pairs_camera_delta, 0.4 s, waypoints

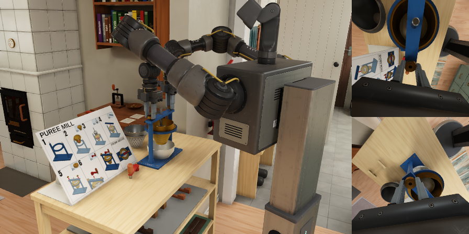R -29 -57 1536, -1 95 32, 57 27 -78, 27. L -116 -7 1382, -1 95 32, 81 20 -56, 27. Base. Camera 680, 1 -95 -32

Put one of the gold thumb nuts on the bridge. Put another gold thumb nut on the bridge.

R: position x=+2 y=+1 z=+0 rotation rx=-0.6 ry=+51.8 rz=+17.2 grip=-27 | L: position x=+1 y=+2 z=+0 rotation rx=-0.6 ry=+52.4 rz=+17.5 grip=-10 | base forward=+0 left=+0 turn_left=+0.0
